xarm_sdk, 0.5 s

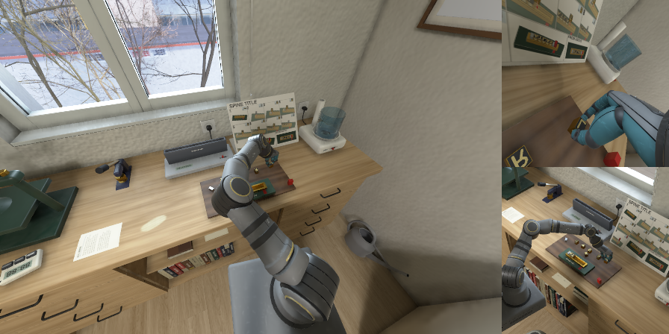R 593 -82 71, 0 1 -100, 39 -92 -1, 9, tips 13 23 104, 13 53 105, 6 37 55. Camera 19 143 683, 67 -14 -72, -20 -98 0
arm.set_servo_cartesian([593.3, -82.0, 70.7, -179.6, 0.1, 23.2])
arm.set_gripper_position(94)
arm.move_thumb(12.9, 23.3, 104.1)
arm.move_index(12.8, 52.9, 105.2)
arm.move_middle(5.5, 36.7, 55.5)

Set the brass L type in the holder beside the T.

arm.set_servo_cartesian([532.6, -13.5, 93.4, -173.9, 0.1, 61.8])
arm.set_gripper_position(0)
arm.move_thumb(13.8, 34.5, 101.3)
arm.move_index(15.1, 42.0, 102.4)
arm.move_middle(5.6, 37.8, 52.3)
